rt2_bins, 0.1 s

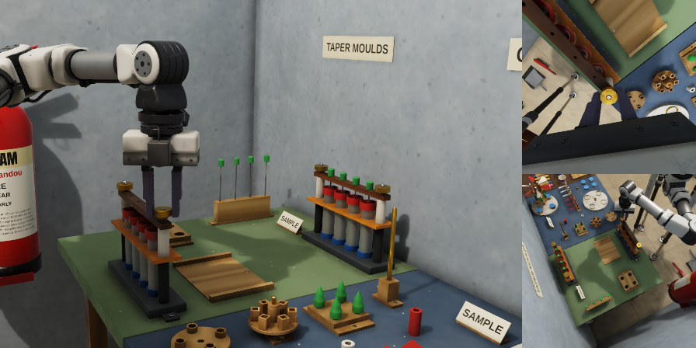R 509 -169 976, 0 0 -100, 51 -86 0, 29. Base. Camera -181 -710 1237, 86 46 -23, 48 -88 3

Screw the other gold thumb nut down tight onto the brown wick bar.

0 128 128 128 128 128 91 214 128 128 128
